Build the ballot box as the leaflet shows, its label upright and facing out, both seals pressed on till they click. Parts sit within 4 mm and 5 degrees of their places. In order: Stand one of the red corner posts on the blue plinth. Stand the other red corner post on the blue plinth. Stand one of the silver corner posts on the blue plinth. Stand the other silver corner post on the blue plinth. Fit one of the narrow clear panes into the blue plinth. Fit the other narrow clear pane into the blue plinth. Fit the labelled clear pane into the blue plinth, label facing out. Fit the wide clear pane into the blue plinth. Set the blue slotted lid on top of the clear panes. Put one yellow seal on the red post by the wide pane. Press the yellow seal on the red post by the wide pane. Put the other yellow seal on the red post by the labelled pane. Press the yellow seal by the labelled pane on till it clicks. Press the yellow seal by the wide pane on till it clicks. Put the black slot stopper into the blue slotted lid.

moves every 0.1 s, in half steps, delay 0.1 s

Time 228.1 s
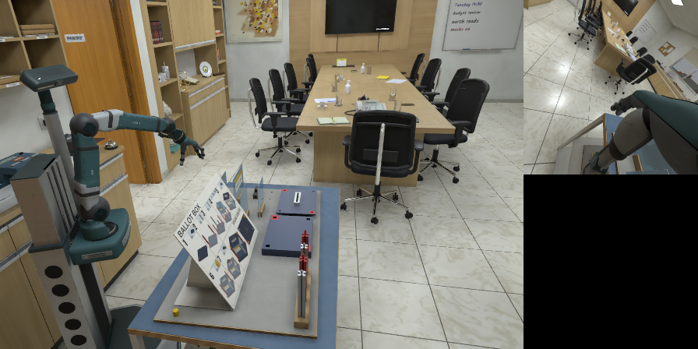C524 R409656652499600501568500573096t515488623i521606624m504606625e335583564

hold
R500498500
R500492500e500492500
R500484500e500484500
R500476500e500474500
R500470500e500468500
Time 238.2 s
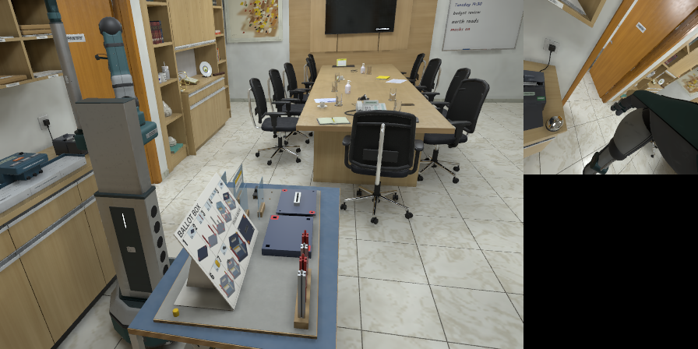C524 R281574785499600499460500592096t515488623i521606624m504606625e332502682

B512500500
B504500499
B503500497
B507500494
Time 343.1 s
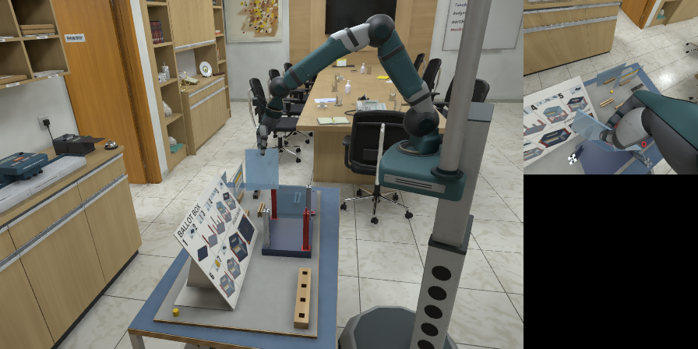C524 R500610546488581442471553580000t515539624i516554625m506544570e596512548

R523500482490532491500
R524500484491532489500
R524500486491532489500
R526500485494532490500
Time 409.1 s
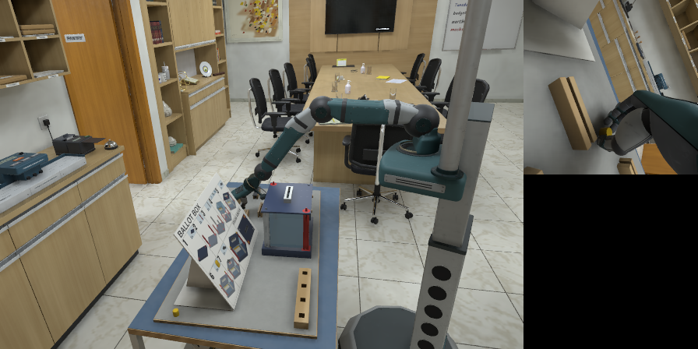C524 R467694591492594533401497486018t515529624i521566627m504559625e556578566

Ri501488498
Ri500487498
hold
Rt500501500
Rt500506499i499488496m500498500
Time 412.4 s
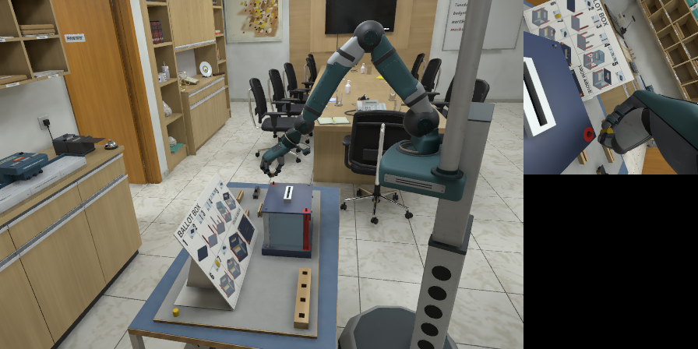C524 R508641565493596527402498482008t516533624i521555626m504558625e589517552

Rt499508498
R500500500500500500500
hold
hold
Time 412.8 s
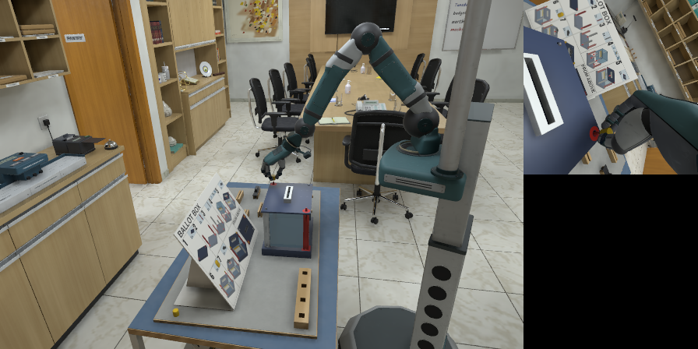C524 R509643565493596526402498482009t516532624i521555626m505558625e588518552

hold
R500504496
R501510491500498500500
R500514494
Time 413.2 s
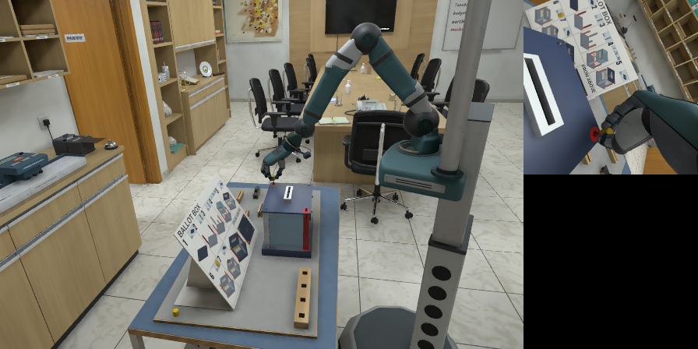C524 R509643564493596526402498482009t516532624i521555626m505558625e587518552

R499514498
R500512500
R502512499
hold
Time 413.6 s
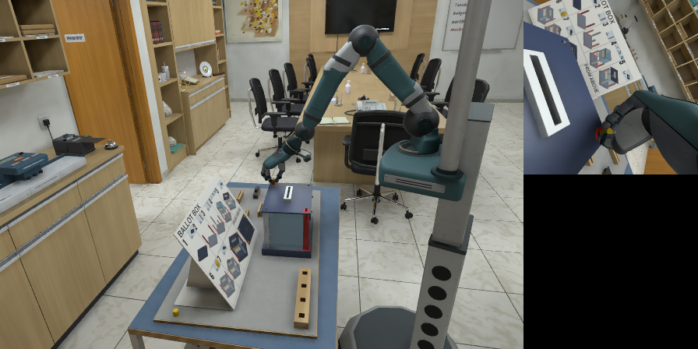C524 R509646564493596526402498481009t516532624i521554626m505558625e585520552

hold
hold
R500500500t500507498i500498499
Rt500503499i500499499m500498499
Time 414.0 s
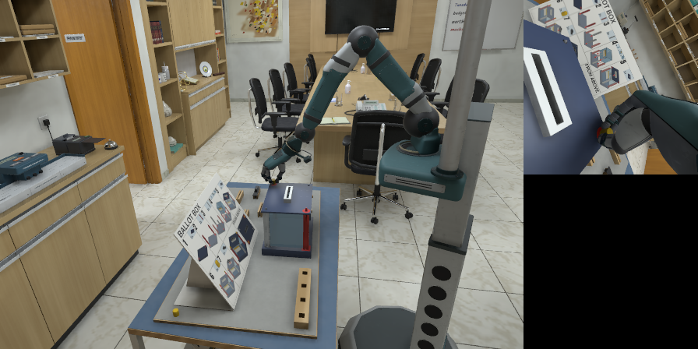C524 R509647564493596526402498481009t516532624i521554626m505558625e585520552

Rt500499500i500501500m500501500
Rt500497500i500503500m500503500
Rt500495500i500505500m500505500
Rt500489500i500517500m500511500
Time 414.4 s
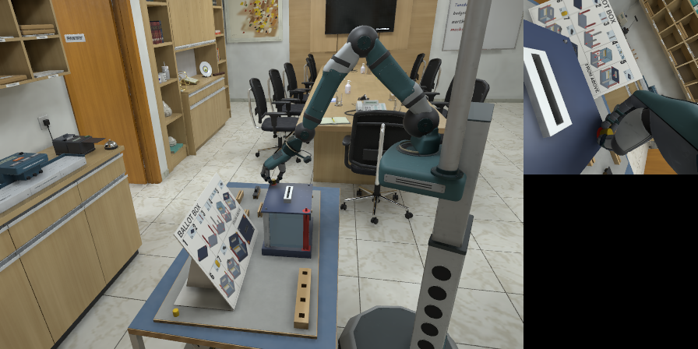C524 R509647564493596526402498481014t515530624i522556626m505560625e585520552

Rt500493500i500514500m500509500
Rt500498500i499509500
hold
hold
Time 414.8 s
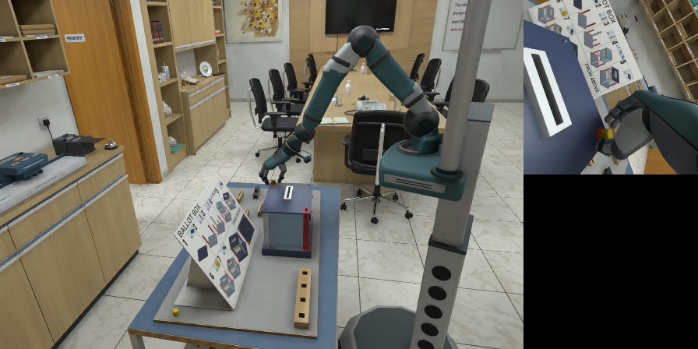C524 R509647564493596526402498481032t515523624i521571626m505570625e585520552

R500498500
R498482501
R498464501497504499500
R497468503493510499500
R494484507489516500500
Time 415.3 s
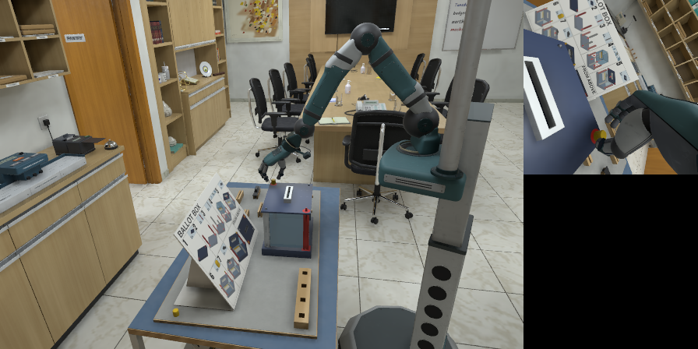C524 R508642564494597525401498483032t516524624i521571626m505570625e587518552

R489496509487518499500
R488502507487518499500
R490502508487520499500
R490500508487520499500
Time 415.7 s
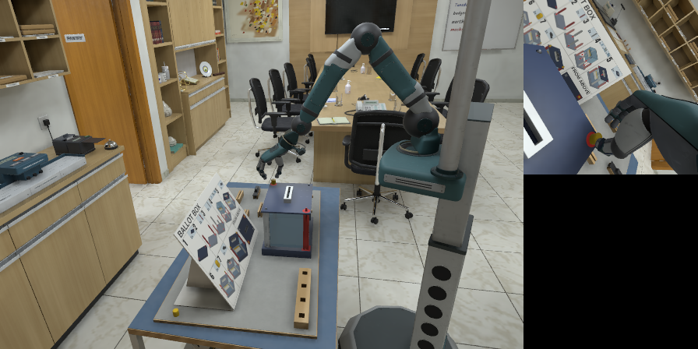C524 R506642565497599516400498496032t516524624i521571626m505570625e588518553

R490500508487520499500
R490502506487518499500
R490502506487518499500
R492502508487518499500
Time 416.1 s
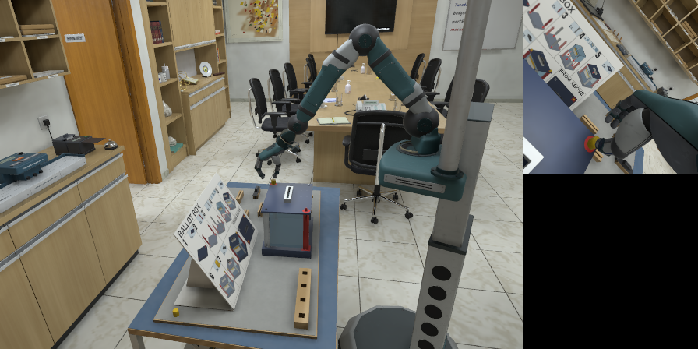C524 R504642566500600506401499511032t516524624i521571626m505570625e586519554

R493508505491514499500
R497516503
R499520503498502501500
R501526502
